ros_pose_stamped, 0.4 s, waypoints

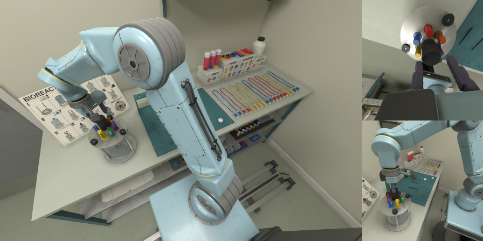R 479 296 282, 2 0 -100, 55 -84 1, 45. Base. Camera 8 151 711, 56 -28 -78, -45 -89 0
pose: {position: {x: 0.4791, y: 0.2959, z: 0.2823}, orientation: {x: 0.958, y: 0.285, z: 0.010, w: 0.002}}
gripper: {position: 0.0451}
base: {forward: 0.0000, left: 0.0000, turn_left: 0.000}

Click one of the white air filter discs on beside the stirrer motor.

pose: {position: {x: 0.4778, y: 0.2104, z: 0.2874}, orientation: {x: 0.958, y: 0.286, z: 0.011, w: 0.003}}
gripper: {position: 0.0165}
base: {forward: 0.0000, left: -0.0003, turn_left: 0.000}
